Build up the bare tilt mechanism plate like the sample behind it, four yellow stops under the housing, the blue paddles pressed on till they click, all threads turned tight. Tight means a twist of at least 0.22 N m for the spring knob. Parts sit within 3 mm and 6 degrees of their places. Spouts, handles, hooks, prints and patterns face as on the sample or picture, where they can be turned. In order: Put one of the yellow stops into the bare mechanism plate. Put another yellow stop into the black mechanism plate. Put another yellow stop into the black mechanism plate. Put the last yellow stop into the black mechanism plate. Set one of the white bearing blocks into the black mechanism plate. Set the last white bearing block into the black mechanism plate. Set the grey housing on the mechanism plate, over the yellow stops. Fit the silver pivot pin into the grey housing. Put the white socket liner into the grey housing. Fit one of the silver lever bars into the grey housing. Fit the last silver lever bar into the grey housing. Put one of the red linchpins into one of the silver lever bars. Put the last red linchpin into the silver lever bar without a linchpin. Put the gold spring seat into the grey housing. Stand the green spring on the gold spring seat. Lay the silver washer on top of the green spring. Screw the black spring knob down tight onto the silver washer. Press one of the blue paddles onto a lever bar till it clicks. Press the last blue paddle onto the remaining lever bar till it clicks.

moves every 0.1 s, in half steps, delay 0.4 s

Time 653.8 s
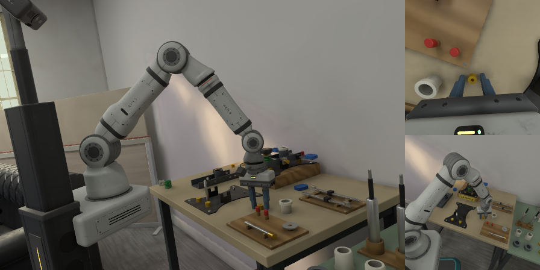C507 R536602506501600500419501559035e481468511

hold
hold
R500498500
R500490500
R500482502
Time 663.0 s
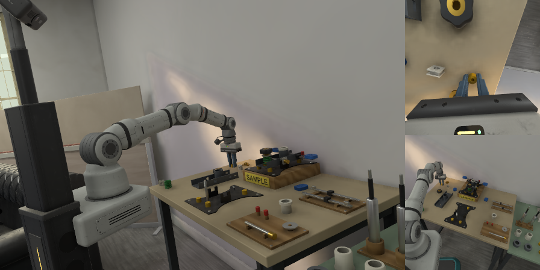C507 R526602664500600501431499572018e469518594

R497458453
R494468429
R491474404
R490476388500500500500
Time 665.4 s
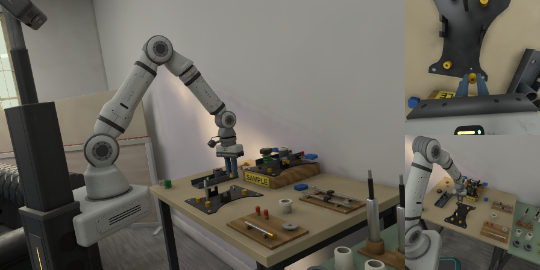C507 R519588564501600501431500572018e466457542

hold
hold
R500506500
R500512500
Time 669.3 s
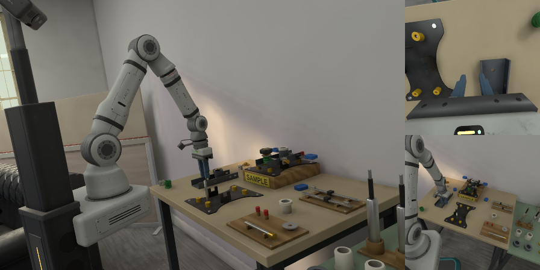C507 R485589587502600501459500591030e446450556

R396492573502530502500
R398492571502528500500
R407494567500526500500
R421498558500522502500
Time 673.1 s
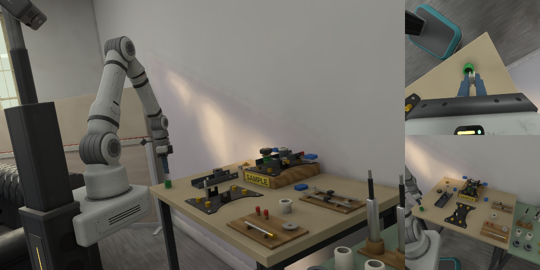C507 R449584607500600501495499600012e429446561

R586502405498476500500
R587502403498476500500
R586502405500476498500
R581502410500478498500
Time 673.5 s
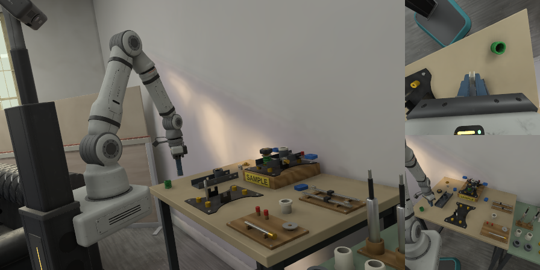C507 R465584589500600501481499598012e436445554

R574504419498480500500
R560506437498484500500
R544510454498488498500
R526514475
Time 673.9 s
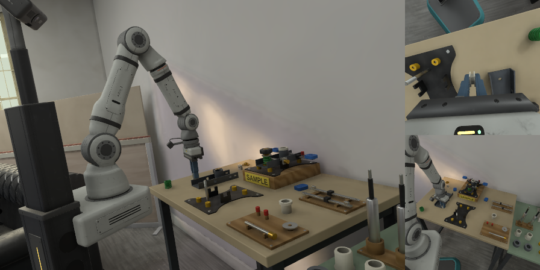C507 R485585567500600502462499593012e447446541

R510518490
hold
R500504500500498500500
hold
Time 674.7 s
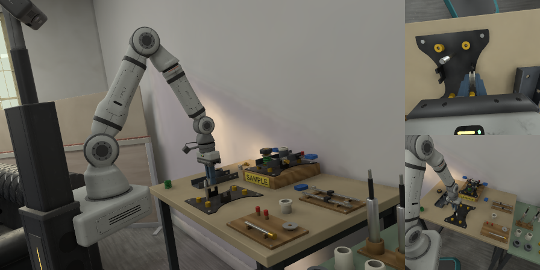C507 R497588554501600501452500588012e455449537

R502510500
hold
hold
R498502502
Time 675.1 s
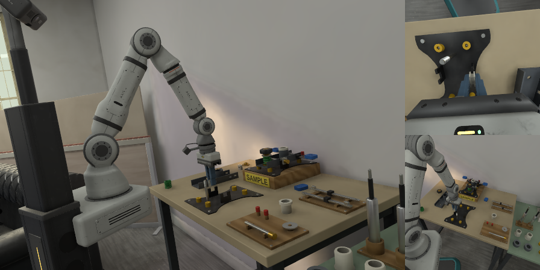C507 R498590554501600501452500588012e457450538

R497502504
R497502505
R496502507
R497504504
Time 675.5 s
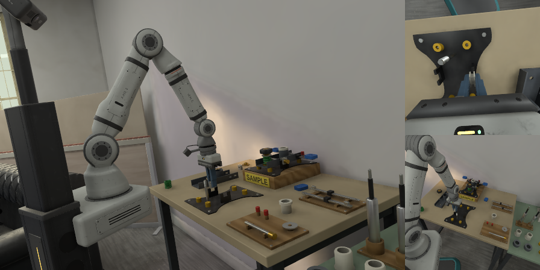C507 R498591554501600501452500588012e457450538

R498506502
hold
R500504500
hold
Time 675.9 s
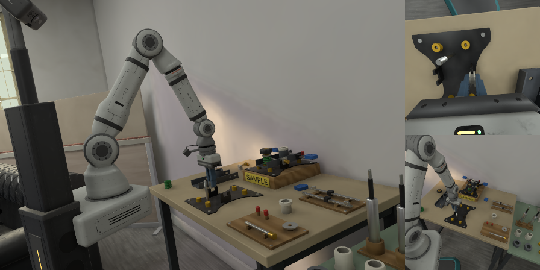C507 R498591554502600500452501588012e457450539

hold
R498500498
R496502497
R495502497
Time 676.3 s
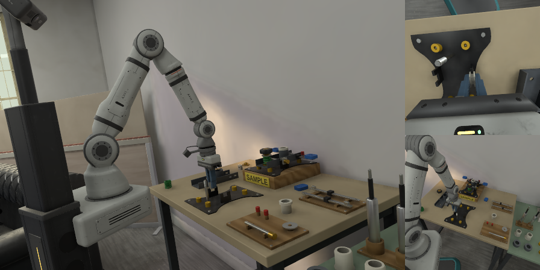C507 R497592554501600501452500588012e458451538

R495500497
R495500497
R496502497
R496506499
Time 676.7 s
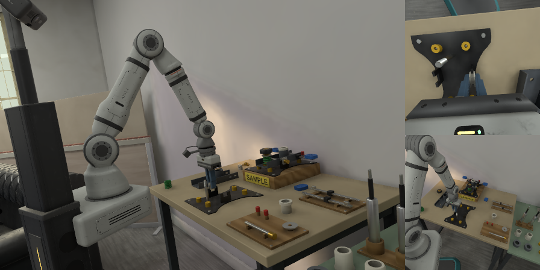C507 R497592554501600501452500588012e458451538

R498508500
R500510500
R500512500
R500512500
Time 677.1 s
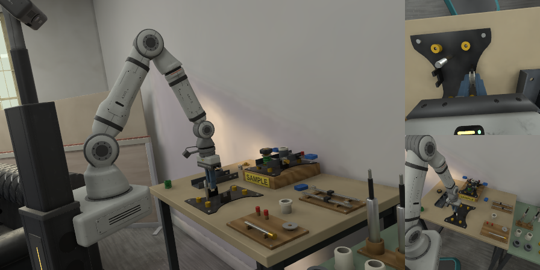C507 R497593554502600501452500588012e458451538

R500508500
R500504500
hold
hold
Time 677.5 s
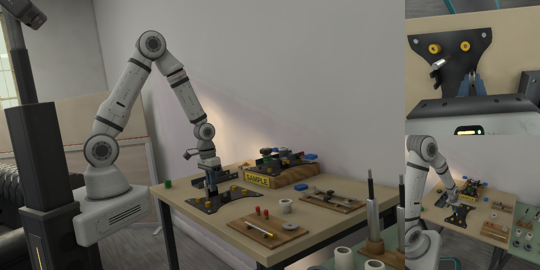C507 R497595554501600501452500588012e460452539

hold
R500500500500500500510
R500500500500500500509
hold
hold
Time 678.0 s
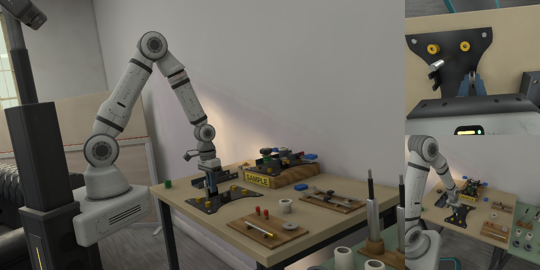C507 R497596554501600501452500588012e461453539

R500494500
R500482500
R500468502
R501454504500498500500
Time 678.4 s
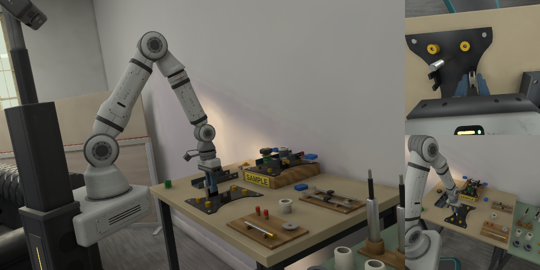C507 R497596554501600501452500588021e461453539

R507452516500492500508
R514462533500484500500
R523478556500474500500
R533492580500464500500
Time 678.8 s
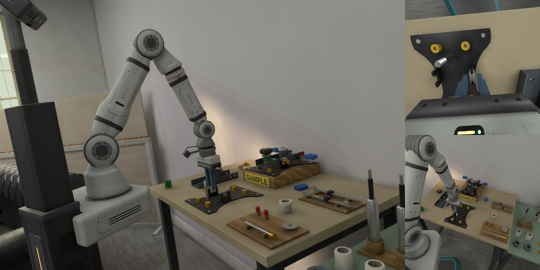C507 R497590554501600501451500587021e456449538

R541500598500454502500
R547502611500448500500
R550502616500446500500
R548500618500446500500
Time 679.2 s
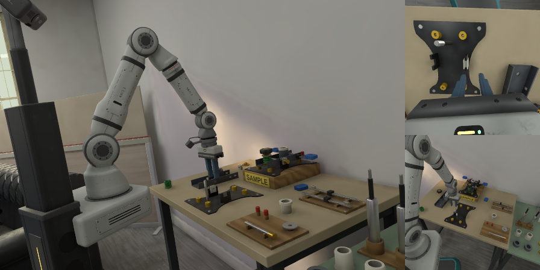C507 R502584566501600501437500577029e454449542

R550500618500446500500
R550502618502446500500
R550502618502444500500
R550502618502444498500
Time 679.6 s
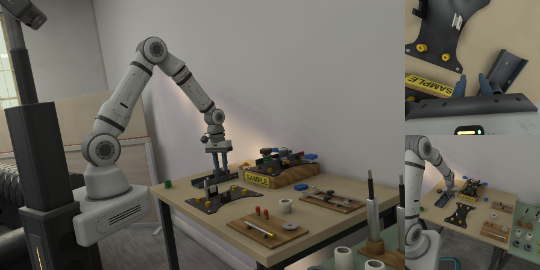C507 R512584590500600500412500548029e459457554

R550500618502446498500
R550500618500446500500
R547502610500450500500
R541504598502456498500
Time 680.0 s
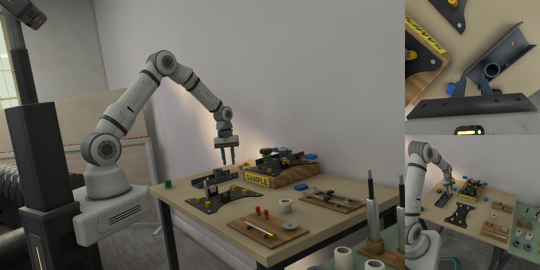C507 R522584615500600500400500509029e465469567

R532508576502464498500
R522520551502476498500
R514528531502486500500
R507528516
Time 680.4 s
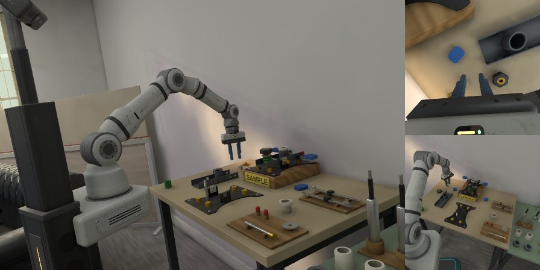C507 R531585638500600500404500472029e470487579

R503518505500498498500
hold
hold
hold
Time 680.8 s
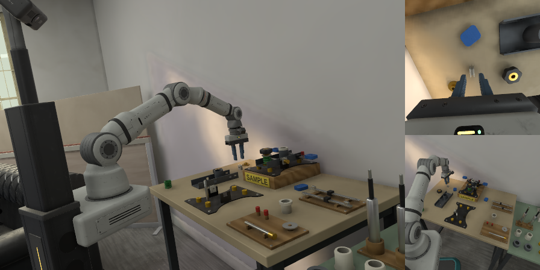C507 R534590646500600501408500460029e473498584

R500500500
R500506500
R498514498500498500500
R498526498500496500500
R500538498
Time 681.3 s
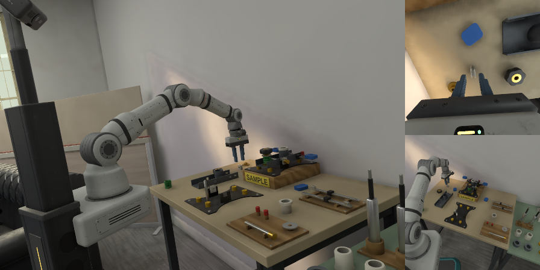C507 R535591646501600501408501460029e473499584

R500540500
R500530500
R498516500500500500471
hold
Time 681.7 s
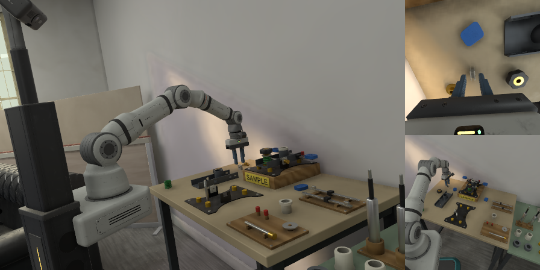C507 R535596646501600501409501459029e474501585

R500500500
hold
hold
hold
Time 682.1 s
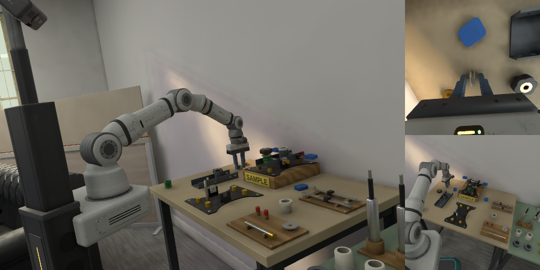C507 R534600646501600501409501459026e474504585

R500494500
R500484500
R499466496
R498448491500502500500
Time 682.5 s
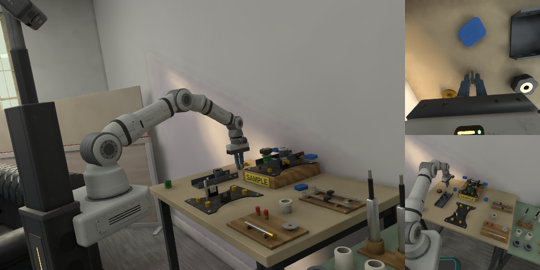C507 R535600646501600501409501459012e474504585

R494438478500508500500
R490438459500516500500
R483448431500526502500
R478466408500534502500
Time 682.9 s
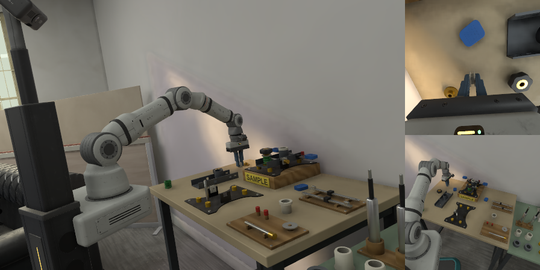C507 R534594645501600501409501459012e473499584

R474484389500542500500
R471494380500546500500
R470496376500548500500
R470498376500548502500
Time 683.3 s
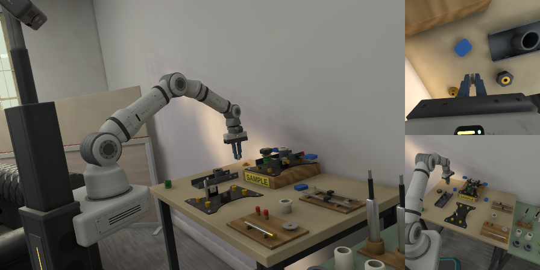C507 R531584632500600501403501476012e470483576

R468498375498548502500
R470498376498548502500
R470498376498548500500
R470498376500548500500
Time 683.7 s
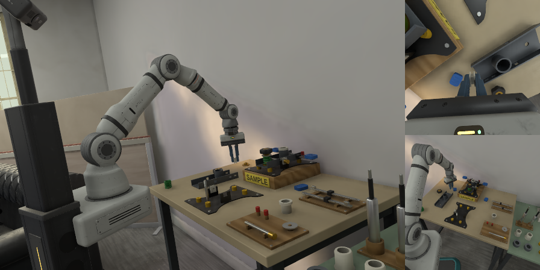C507 R525583606501600502400501510012e466467562

R470496376500548500500
R470496374498548502500
R470498376498548502500
R470498376500548500500
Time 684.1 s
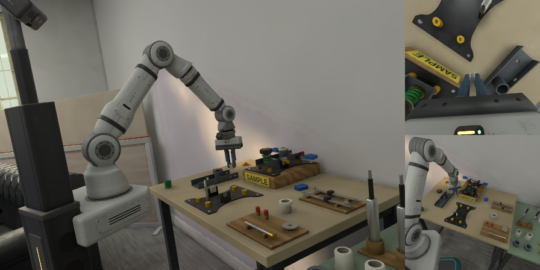C507 R519583580501600501410500544012e462457549

R472498384500544500500
R476500397498538502500
R482508419498530502500
R487520442498522500500
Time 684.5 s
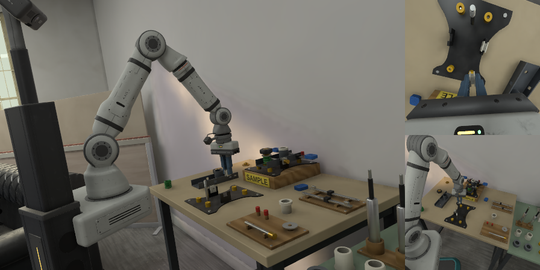C507 R513582554501600501431500572012e458450535

R493528466498514500500
R497528485
R499520496500502500500
hold
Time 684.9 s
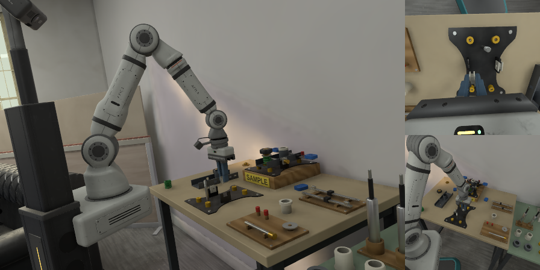C507 R509583537501600501448500586012e457448528

hold
hold
hold
R502506502
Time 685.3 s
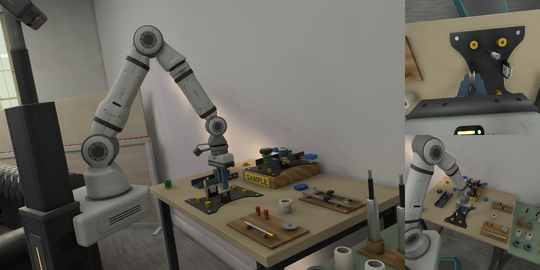C507 R508588534501600500452500588012e460450526

R501512504
R501512504
R502508502
R500504500
R500502498
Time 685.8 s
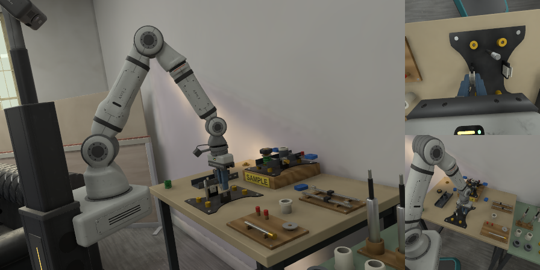C507 R508590534501600500452500588012e461451527

R501500496
R503500496
R503500495
R503500495
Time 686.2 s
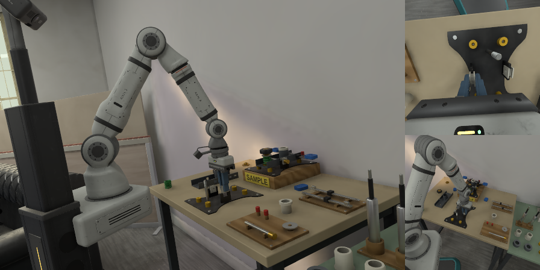C507 R509591534501600500452500588012e462452527

R503504495498500500500
R503506496
R500506498
R500504500
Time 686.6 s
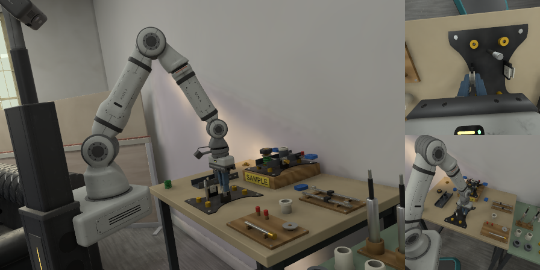C507 R509591534501600501452499588012e463452526

hold
hold
R496500497
R495500497
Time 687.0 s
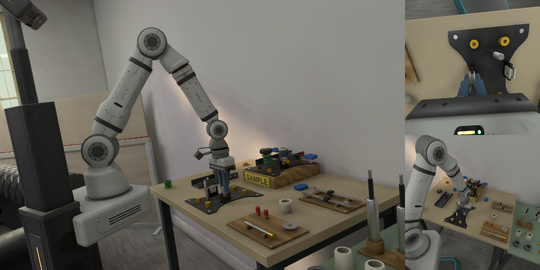C507 R509592534501600500452500588012e463452527

R495500497
R495500497
R496502497
R496504497
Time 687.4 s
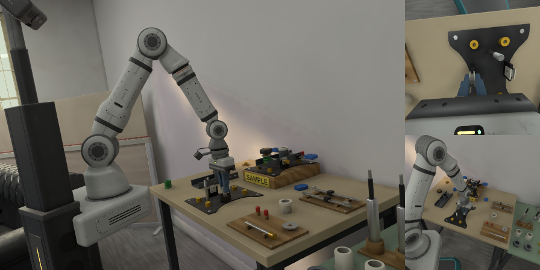C507 R508592534501600500452501588012e463452527

R498506498
R500510498
R502512498
R502512498
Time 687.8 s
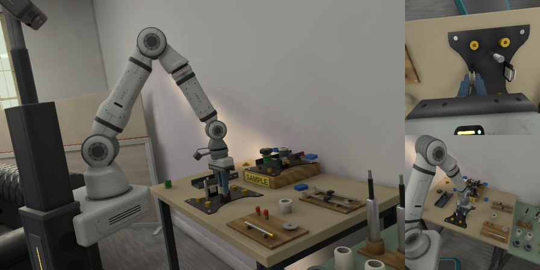C507 R508592534502600500452501588012e463452527

R502510498
R502508498
R500506498
hold
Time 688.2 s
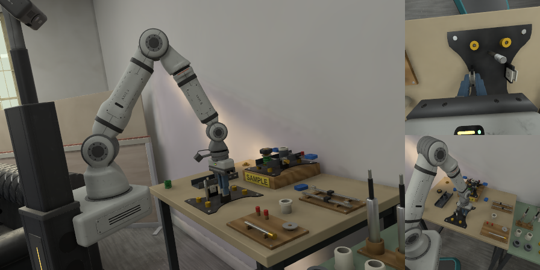C507 R508594534501600500452500588012e465453527

hold
hold
R502500498500500500510
R502500498500500500509
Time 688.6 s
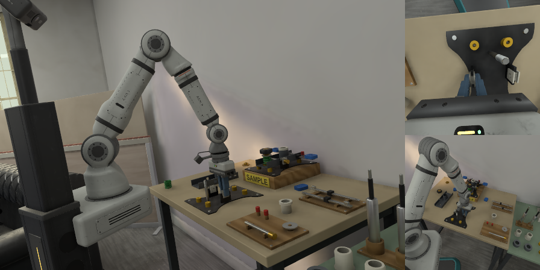C507 R508595534501600500452500588012e466454527

hold
R500500500
R500494502
R500484500
R500472502
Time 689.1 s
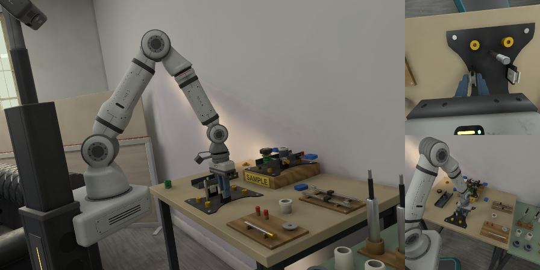C507 R509595533501600500452500588021e466454527

R499460504
R498462520500500500540
R498474540500500500540
R497488567500502500540
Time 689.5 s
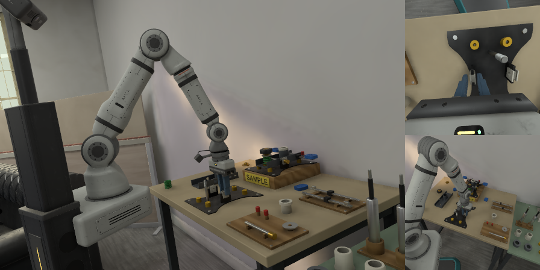C507 R509592534501600500452500588021e464452527

R496492591500502500540
R492492609500500500540
R492492619500500500540
R493494623502500500540
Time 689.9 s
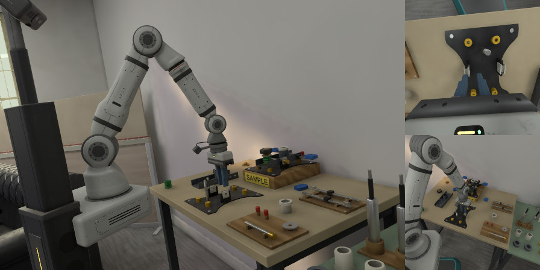C507 R508586542501600500453500588031e459450530

R495492626502500500540
R495492626502500500533
R493492625
R494492619
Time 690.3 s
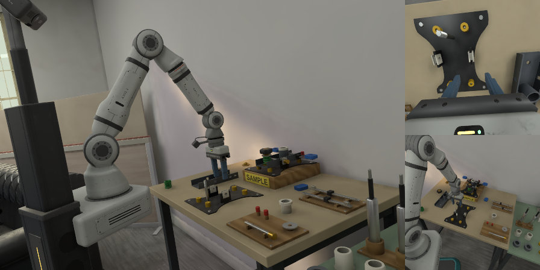C507 R507585566501600500453501588067e457451542

R494492611
R495496593502502500500
R496502571
R497506544
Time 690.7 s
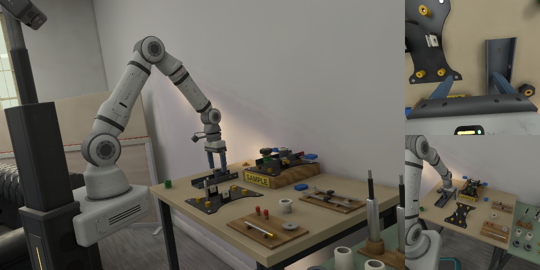C507 R505583592501600500453500588100e455455555

R498514522
R501512506
R500508500
hold
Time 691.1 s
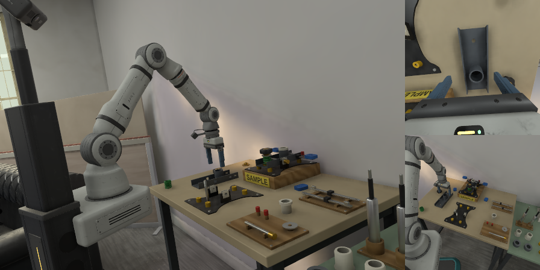C507 R504583608500600501454500589100e455459563

hold
hold
R500508500
R500520500
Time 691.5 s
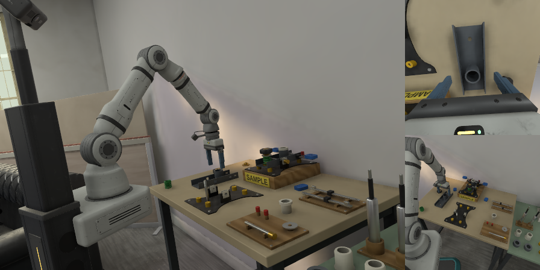C507 R504585609500600501454499589100e456460564

R500538500
R500550498
R500554498
R500550500
R498538500
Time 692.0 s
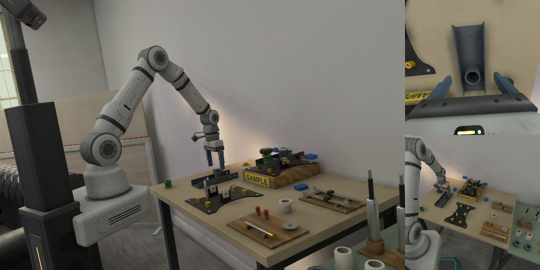C507 R504588609500600501454499589100e458462566

R498526500500500500460
R500510500500500500460
R500502500500500500460
R500500500500500500460
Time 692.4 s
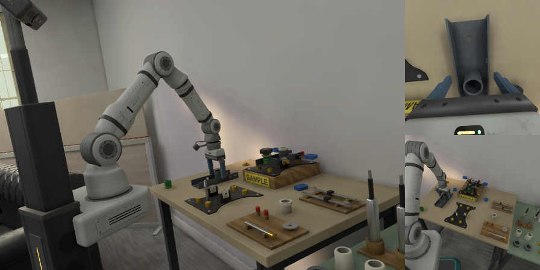C507 R504599609500600501454499589100e462468569

R500500500500500500460
R500500500500500500460
R500500500500500500490
R500500500500500500490
